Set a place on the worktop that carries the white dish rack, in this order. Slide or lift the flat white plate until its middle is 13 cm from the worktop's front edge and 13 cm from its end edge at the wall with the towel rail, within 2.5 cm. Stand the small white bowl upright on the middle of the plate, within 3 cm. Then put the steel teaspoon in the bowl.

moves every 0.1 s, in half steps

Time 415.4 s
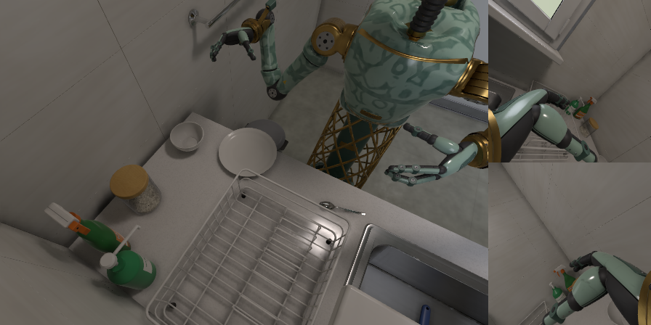C558 R491604393504508400401489495081t513490603i518589604m503590605e525652413 L571597316414511549548486587081t513510603i518411604m503411605e674592321

R503500501t500501500i500499500m500499500 L503500501
R496500498490494499500t500509501i500491501m500491500e509506495
R484498493473484497500t500511501i500487501m500488500e521514493
R475498489459476496500t500515501i500486501m500488500e526516485
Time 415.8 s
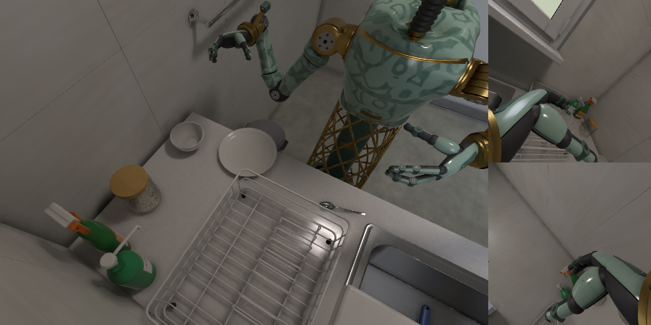C558 R490603392510498400401489491073t513497604i518581605m503583605e527653413 L571597316414511549548486587081t513510603i518411604m503411605e674592321

R469498486450472496500t500512500i500488500m500488500e517510465
R464496481446474494500t500512500i500489500m500488500
R462494478444476491500t500511500i500490500m500488500 L501500502
R463492475443478489500t500505500i500496500m500495500
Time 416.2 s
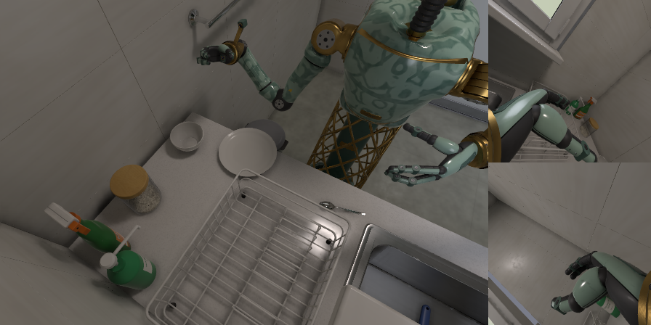C558 R481601387529454416404487474042t513512605i518566606m503567605e529654403 L570597316414511549548486587081t513510603i518411604m503411605e674592321

R462492473443480489500t500504500i500496500m500495500
R458490471444482486500t500499500m500499500
R456486467444484483500t500508499i500493499m500496499
R456482463445484481500t500502500i500499500m500499500
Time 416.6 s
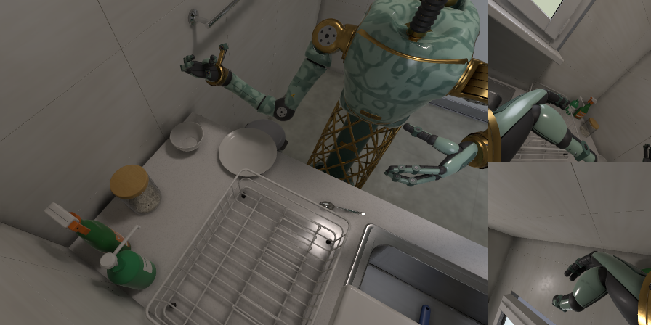C558 R472597381532420449407484467034t513516604i518561605m503564605e528649389 L570597316414511549548486587081t513510603i518411604m503411605e674592321

R456478459448482477500t500509499i500495499m500496499
R454472455448480474500t500499500i500503500m500500501
R454468452448480474500t500498500
R457462453450480473500m500501500
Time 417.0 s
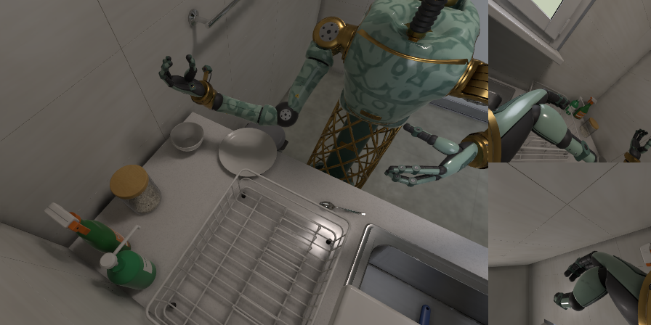C558 R461591372519402489410487458033t513517604i518562605m503563606e528639375 L571597316414511549548486587081t513510603i518411604m503411605e674592321

R459456452451478470500
R460450454453476469500
R462448457454474468500
R462446466454472468500
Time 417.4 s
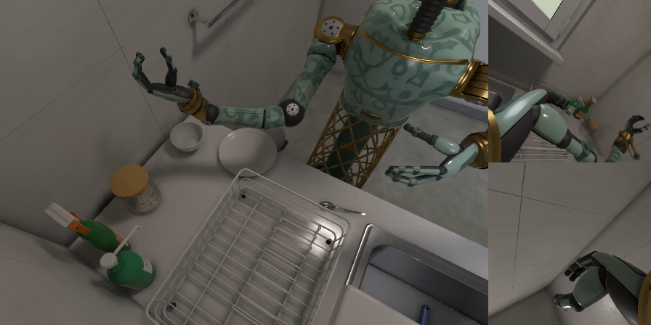C558 R451580362495404527417489446035t513516604i518563605m504563605e528626365 L571597315414511549548486587081t513510603i518411604m503411605e674592322

R465446474454472468500
R466452480455474466500
R467460487455474466500
R468470495455474466500
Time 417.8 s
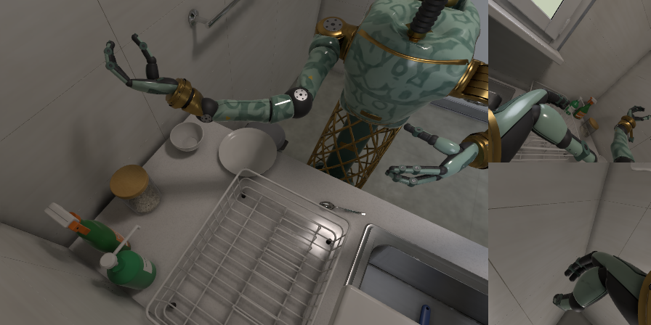C558 R442571358465423553426488434035t513516604i518563605m504563605e530611359 L571597315414511549548486587081t513510603i518411604m503411605e674593322

R469480502457474465500
R471494505456474463500
R473506509456476463500
R475520509456478463500
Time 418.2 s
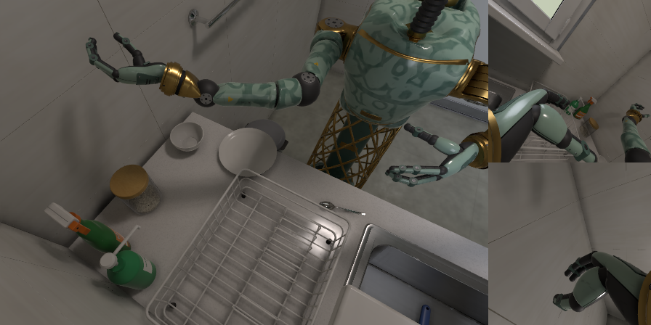C558 R435571358437457564435484425035t513516604i518563605m504563605e531599358 L571597315414511549548486587081t513510603i518411604m503411605e674593322

R478532510458478462500
R482546508457478460500
R485556506457480460500
R490564503457482460500
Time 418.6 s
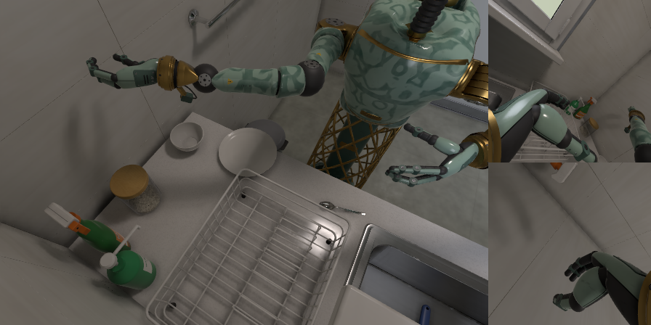C558 R430583358420500560442477422035t513516604i518563605m504563605e532592359 L571597315414511549548486587081t513510603i518411604m503411605e674592322

R494570501455482461500
R501576497455482461500
R506582494455482461500e497502502
R513586490455484461500e494506501
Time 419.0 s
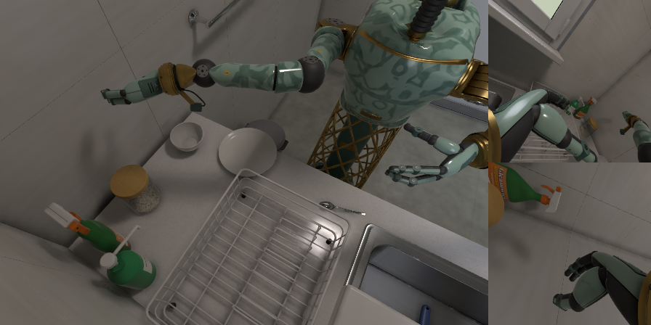C558 R430599356419537544444469423035t513516604i518563605m504563605e532590359 L571597316414511549548486587081t513510603i518411604m503411605e674592322

R519588489455484461500
R523588487452486461500
R527588487450488461500
R534586487450490464500
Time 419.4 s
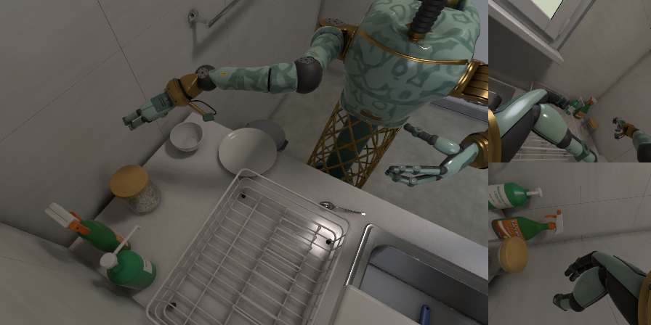C558 R436622351434574512440458432035t513516604i518563605m504563605e531591360 L571597316414511549548486587081t513510603i518411604m503411605e674592322

R538586490449492467500
R539586496447494468500e487528501
R543586503446498471500
R547586517447504475500
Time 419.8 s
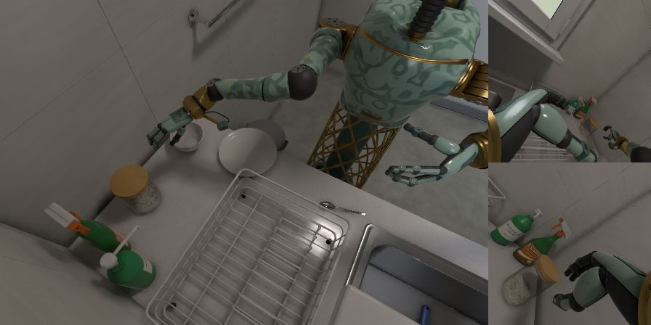C558 R446641349452585478431448449035t513516604i518563605m504563605e530596359 L571597315414511549548486587081t513510603i518411604m503411605e674592321

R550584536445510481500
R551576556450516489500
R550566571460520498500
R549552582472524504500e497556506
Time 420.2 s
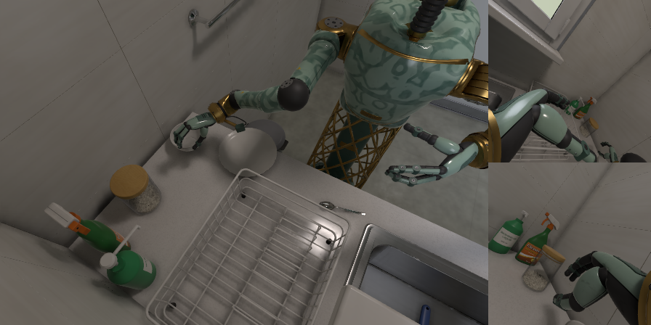C558 R455655359454577457424440475035t513516604i518563605m504563605e527606360 L571597316414511549548486587081t513510603i518411604m503411605e674592321

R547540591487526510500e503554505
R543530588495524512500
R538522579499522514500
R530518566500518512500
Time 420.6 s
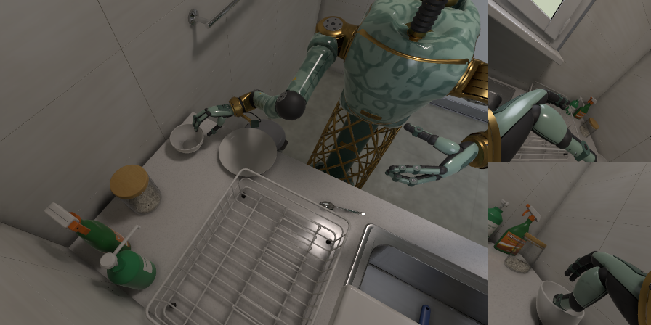C558 R465662380438569463427432495035t513516604i518563605m504563605e527616362 L571597316414511549548486587081t513510603i518411604m503411605e674592321

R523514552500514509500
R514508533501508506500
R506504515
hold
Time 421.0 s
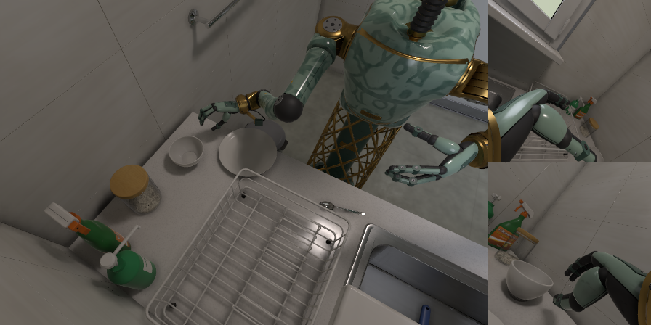C558 R467664385434567466430429498035t513516604i518563605m504563605e526621364 L571597316414511549548486587081t513510603i518411604m503411605e674592321

hold
R500500496t500501500
R502500471t500505500i500495500m500496500
R503504445
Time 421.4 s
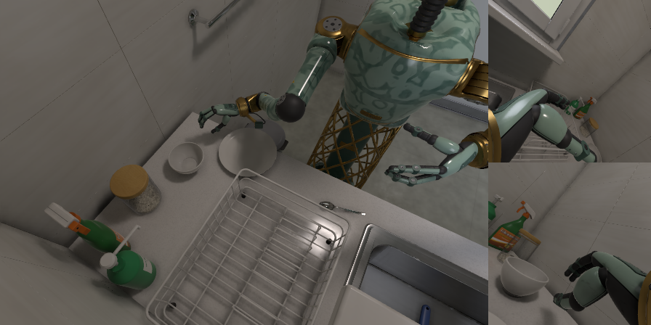C558 R467664381434567466430429498031t513518604i518561605m504561605e528619363 L571597316414511549548486587081t513510603i518411604m503411605e674592321

R501516433m500496500e535484476
R496530433t500504500m500499500
R488544454t501514497i500492498m500496499
R479552480499500498500t500503500i500498500m500499500
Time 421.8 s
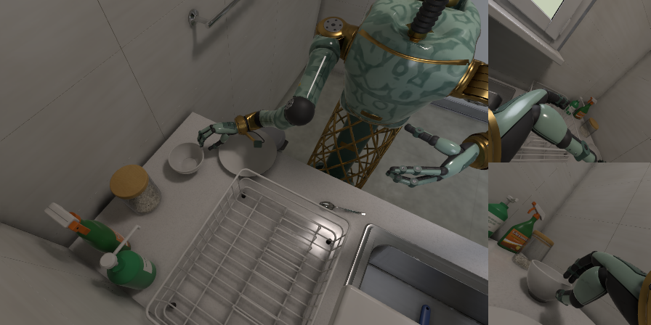C558 R466671368434567466430429498017t513526603i518555604m504558605e532619360 L571597315414511549548486587081t513510603i518411604m503411605e674592321

R477546492t501511497i500492498m500495499
R482536497t499493501i500503501m500500501
R489520497
Ri500506502
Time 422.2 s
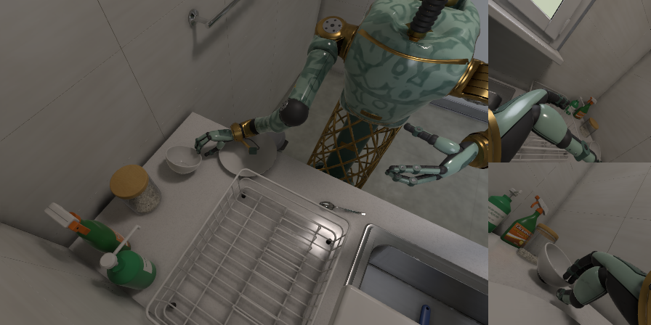C558 R463677367434567466429429498020t513523604i518556605m504557605e530623363 L571597316414511549548486587081t513510603i518411604m503411605e674592321

Rt500496501i500504501
Rm500501501
Ri500500499
Ri500499500
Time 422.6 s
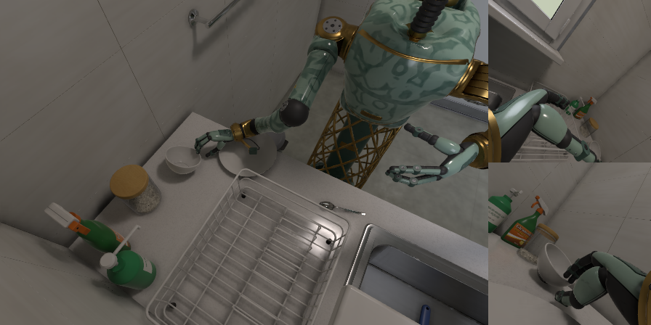C558 R463677367434567466429429498025t513521604i518558605m503558606e530623363 L571597315414511549548486587081t513510603i518411604m503411605e674592321

R499500505i500499500
hold
hold
hold
Rt500505500i500494500m500494500
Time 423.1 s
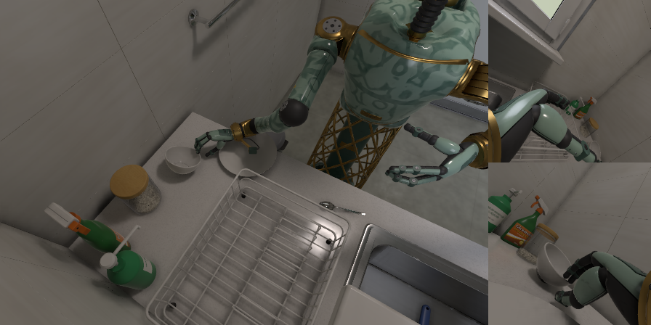C558 R463677367434567466429429498024t513521605i518558605m503558606e530623363 L571597315414511549548486587081t513510603i518411604m503411605e674592321

hold
Rt500505500i500494500m500494499
Rt500505500i500494500m500493499
Rt500504500i500494500m500494500
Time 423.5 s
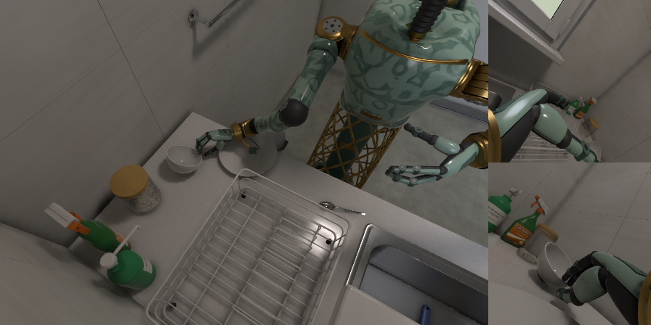C558 R463677367434567466429429498014t513526605i518552606m504552606e530623363 L571597315414511549548486587081t513510603i518411604m503411605e674592321

Rt500504500i500494500m500495500
Rt500505500i500493500m500495500
Rt500505500i500494500m500494500
Rt500505500
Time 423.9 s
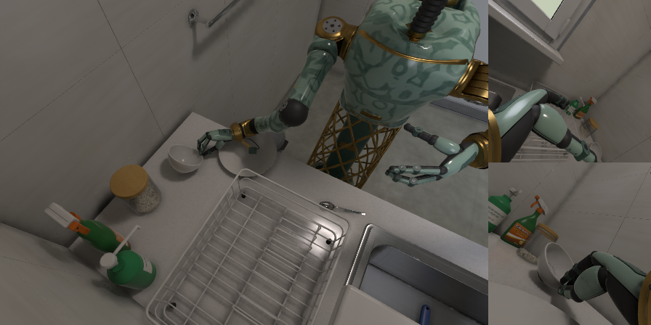C558 R463677367434567466429429498001t513531605i518544606m503545606e530623363 L571597315414511549548486587081t513510603i518411604m503411605e674592321

Rt500505500
Rt500505499i500496499m500498499
Rt501508497i499495498m500497498
Rt500504498i500498499m500499499
Rt501504499
Rt501504499i500497499m500499500
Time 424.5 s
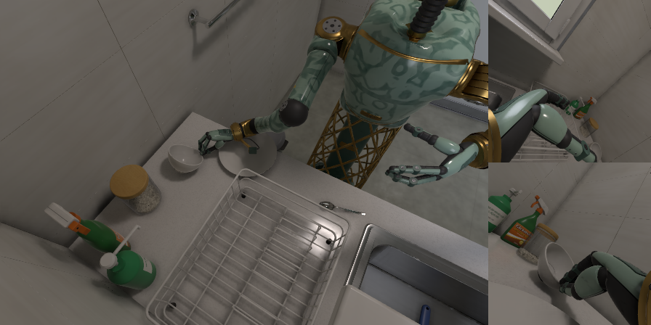C558 R463677367434567466429429498000t512534604i518542605m503541605e530623363 L571597315414511549548486587081t513510603i518411604m503411605e674592321

R500498500t501502499i500499499m500501500
R499494498t500494500i500507501m500509501
R498492497t500484500i501517501m500515501
R495490496t500482500i500517500m500517500
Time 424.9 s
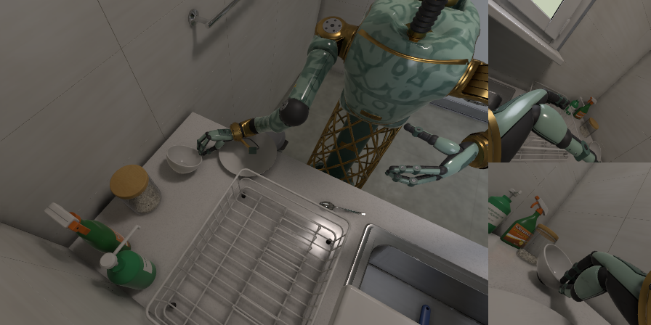C558 R462676367434567466429429498005t512530604i518548606m503548605e530622362 L571597316414511549548486587081t513510603i518411604m503411605e674592321

R494490494i499518499m500514500
R494494494t500492500i499513498m500509500
R494494494i499509498m500505500
R494492494i500502500
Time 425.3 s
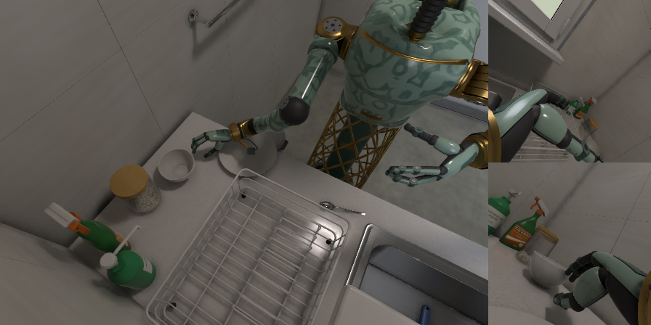C558 R461674365434567466429429498036t512516604i518566604m503562606e530621362 L571597315414511549548486587081t513510603i518411604m503411605e674592321

R494494494i500497501
R494494494
R493494492
R493496492
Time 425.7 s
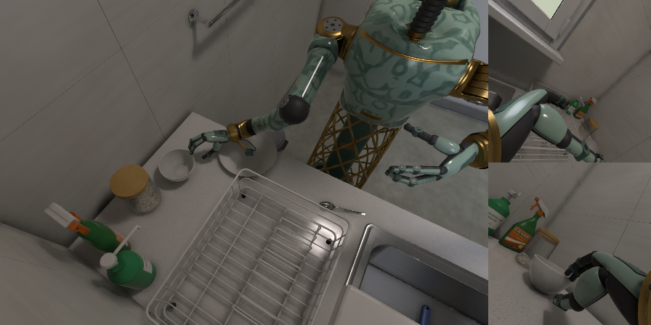C558 R460673363434567466429429498035t512515605i518564605m503563605e530619361 L571597316414511549548486587081t513510603i518411604m503411605e674592321

R498492492
R503482494500496500500
R509476495500494500500
R510472494500494500500
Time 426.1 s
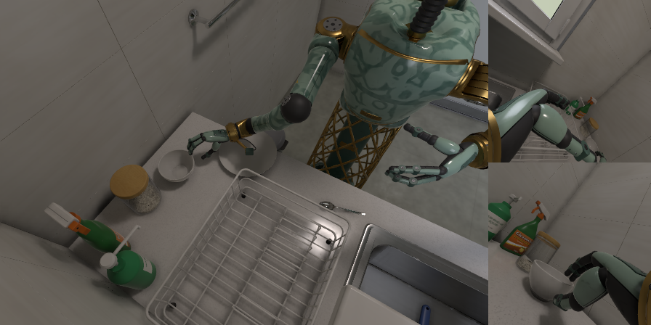C558 R460670361435567464429429497035t512515605i518563605m503563605e530616360 L571597315414511549548486587081t513510603i518411604m503411605e674592321

R510472494500494500500
R510474494500494500500
R507482496
R503492501498498501500
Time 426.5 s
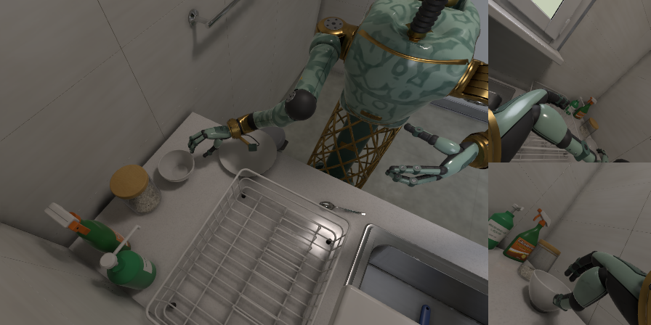C558 R462664359436567462429429494035t512515605i518563605m503563605e532612358 L571597315414511549548486587081t513510603i518411604m503411605e674592321

hold
hold
hold
R490516494t500502500i500499500
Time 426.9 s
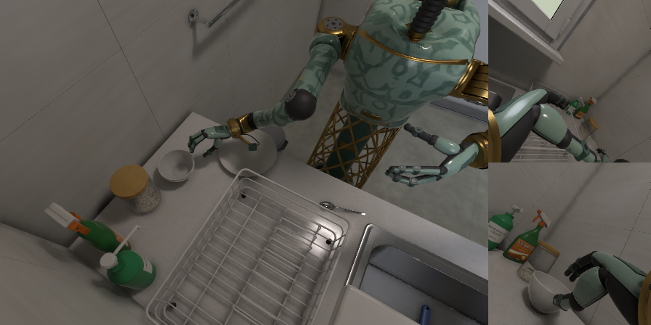C558 R462664359436567461430429494035t512515605i518563605m503563605e532612358 L571597315414511549548486587081t513510603i518411604m503411605e674592321

R479532487t501511498i500493499m500496499
R476540486t500503500i500496500m500497500
R480542489t501509498i500494499m500496499
R485540490t502520494i500487496m500492498e495536515
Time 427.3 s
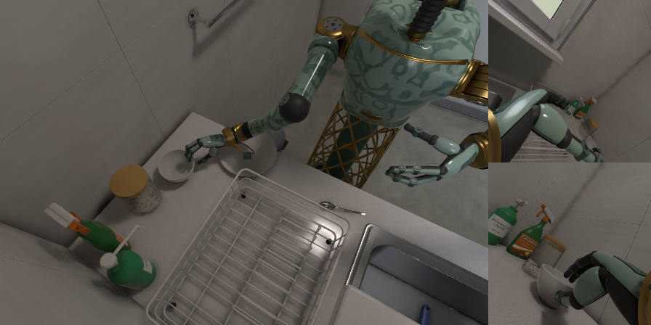C558 R458671356436567461430429494026t513521604i518559605m503560605e529618361 L571597315414511549548486587081t513510603i518411604m503411605e674592321

R491536492t500503500i500497500m500499500
R498520497t500507499i500494499m500497500
Rt498486503i500507502m500503501
Rt499489502i500506501m500502501
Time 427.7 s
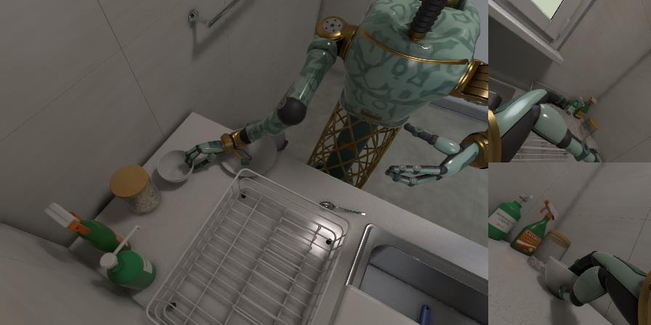C558 R456677354436567461430429494013t513529603i518554604m503556604e529622363 L571597316414511549548486587081t513510603i518411604m503411605e674592321

Rt499491502i500508502
R499500503i500502501
Ri500499500
Rt500507500i500491499m500495500
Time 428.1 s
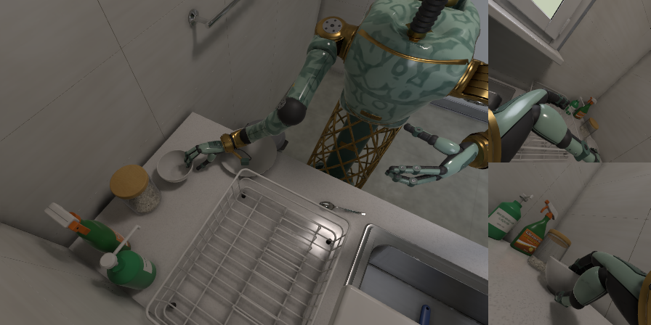C558 R456677354436567461430429494026t512520605i518559606m503558605e529623363 L571597315414511549548486587081t513510603i518411604m503411605e674592321

hold
Rm500495500
Rt500505500i500499500m500495500
Rt500505500i500501500m500495500
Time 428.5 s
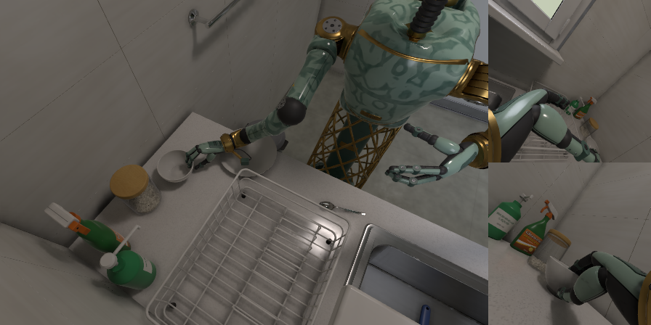C558 R456677354436567461430429494013t512528605i518554605m503552605e529623363 L571597315414511549548486587081t513510603i518411604m503411605e674592321

Rm500495500
Rt500505500m500499500
Rt500505500
Rt500505500
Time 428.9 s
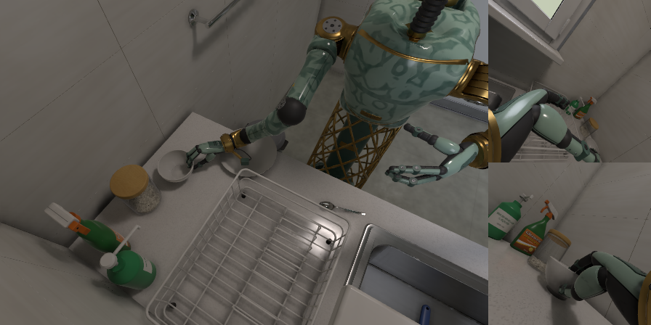C558 R456677354436567461430429494007t513533605i518554605m503551606e529623363 L571597315414511549548486587081t513510603i518411604m503411605e674592321

Rt500502499i500499499m500498499
Rt502514494i499490497m500493497
Rt504527486i499481493m501488495
Rt505534478i499477489m501486493
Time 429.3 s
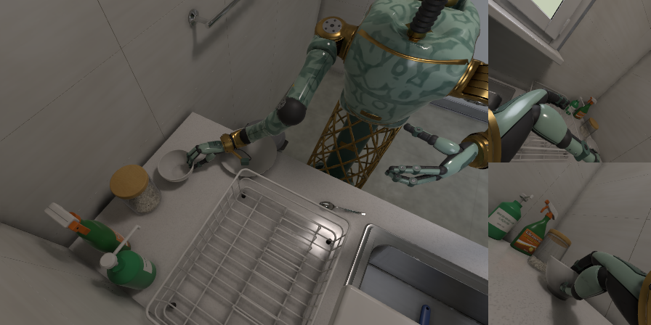C558 R456677354436567461430429494000t513536604i518550604m504548605e529623363 L571597315414511549548486587081t513510603i518411604m503411605e674592322

R501498502t505532479i499479490
Rt505531480
hold
hold
hold
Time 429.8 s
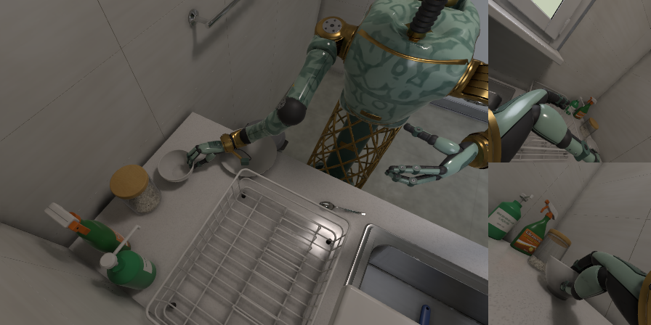C558 R456677354436567461430429494000t513537603i518549604m504548604e529622363 L571597316414511549548486587081t513510603i518411604m503411605e674592322

hold
R503498501
hold
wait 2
R508466493500496500500
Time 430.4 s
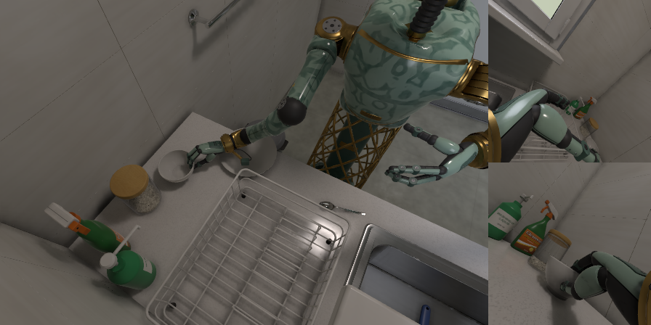C558 R456677354436567461430429494000t513537603i518549604m504548604e529622363 L571597316414511549548486587081t513510603i518411604m503411605e674592322

R516438479500490500500
R535452452500482500500
R549480433501474502500
R545512438499476503500e511502496
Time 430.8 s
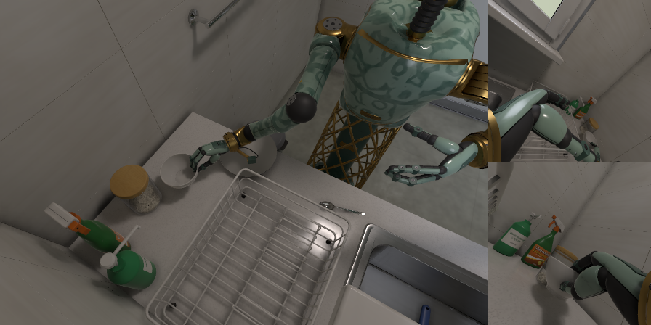C558 R462668346441567456430430486000t513537603i518549604m504547604e534614358 L571597316414511549548486587081t513510603i518411604m503411605e674592322

R532534454498482501500
R515540478
R504536495
R502520503
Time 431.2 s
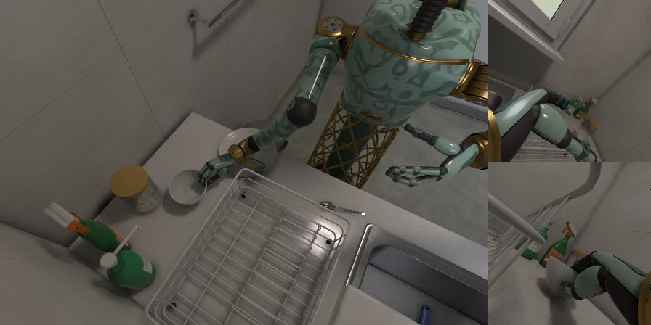C558 R468676337446567449432429479000t513537603i518549604m504547604e534619360 L571597315414511549548486587081t513510603i518411604m503411605e674592321

hold
hold
R501498502
Rt503524487i499485493m500492496
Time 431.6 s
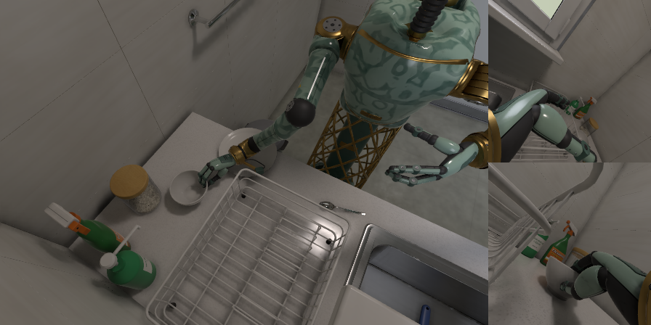C558 R468677337446567449432429479000t513537603i518549604m504547604e533620360 L571597316414511549548486587081t513510603i518411604m503411605e674592322

R499500503t501509497i499495499m500497499
Rt500499500i500501500m500501500
Rt500498500i500502500m500502500
Rt500498500i500503500m500503500
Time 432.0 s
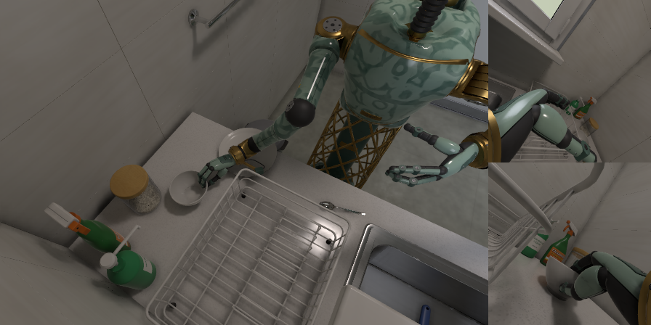C558 R468677337446567449432429479003t513534604i518551604m504549605e533620360 L571597315414511549548486587081t513510603i518411604m503411605e674592322

Rt500497500i500504500m500504500
Rt500486500i500511501m500509500
Rt500483500i500509501
Rt500485500i500505501m500507501
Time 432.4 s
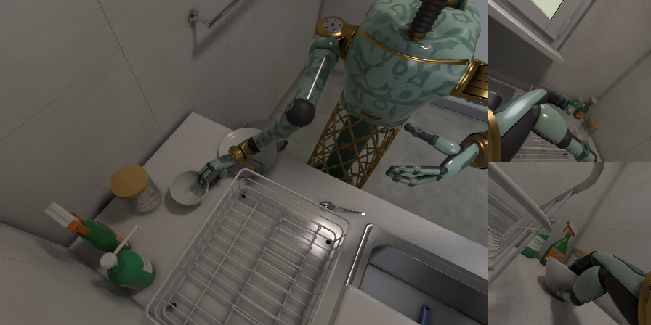C558 R468677337446567449432429479022t513524604i518560605m504556605e533620360 L571597315414511549548486587081t513510603i518411604m503411605e674592321

Rt500494500i499499500
R502496503t499500500
R509480511t500502500i500499500
R515462519e506464487
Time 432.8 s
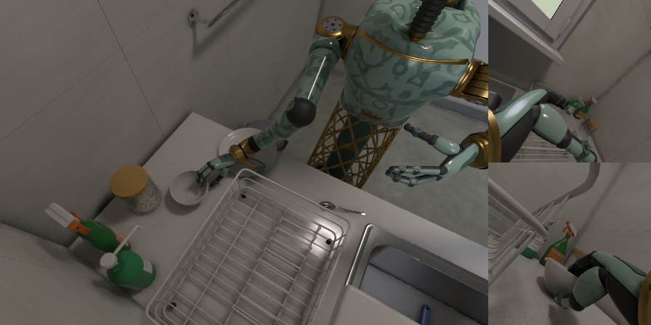C558 R468675338446567449432429479029t513518604i518559605m504560606e534618359 L571597315414511549548486587081t513510603i518411604m503411605e674592321

R517450518e502452487
R516446516e493442492
R512450514e489444497
R509460511
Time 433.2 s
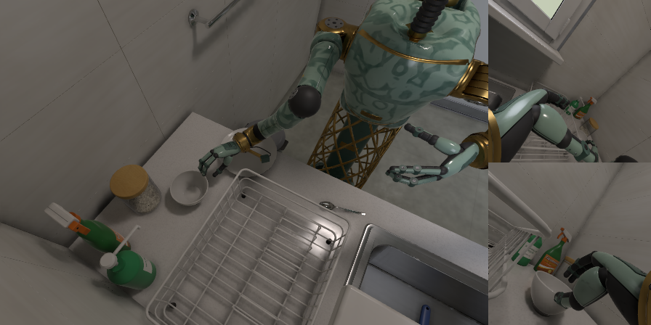C558 R472664341446567449432429479028t513519604i518560605m504560606e533607357 L571597315414511549548486587081t513510603i518411604m503411605e674593322

R504478507
hold
R499498503
hold
R502500503499500498500t500496500i500505500m500505500
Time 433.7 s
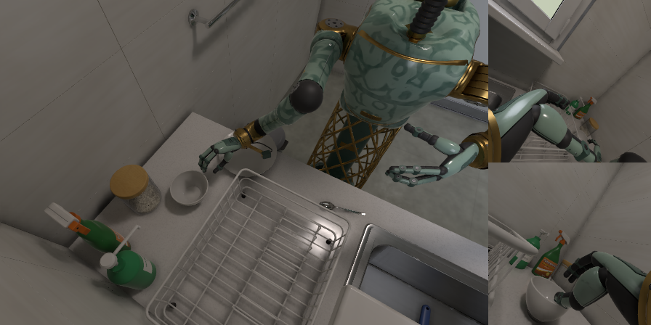C558 R472661342446567449432429479028t513519604i518560605m504560606e534604357 L571597315414511549548486587081t513510603i518411604m503411605e674593322

R511504515493506492500t500487500i500513500m500513500
R519506526487512485500t500479500i500521500m500520500
R526508534481516479500t500479500i499518500m500521499
R529510539479518475500t500484500i499512500m500515499
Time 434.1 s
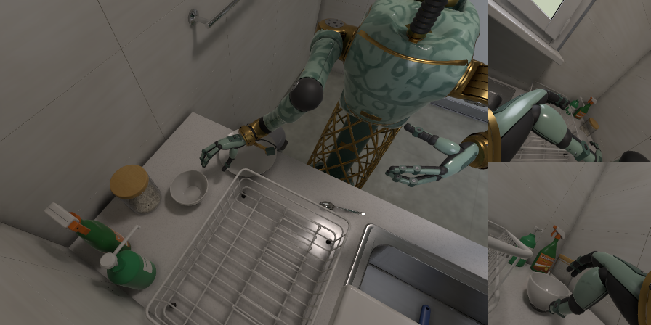C558 R476662346449568447424436491064t513501605i518578606m504578606e533602357 L571597315414511549548486587081t513510603i518411604m503411605e674593322

R530510540479518475500i500507500
R530510540481518474500m500503500
R530510540481520474500
R530512540479520475500
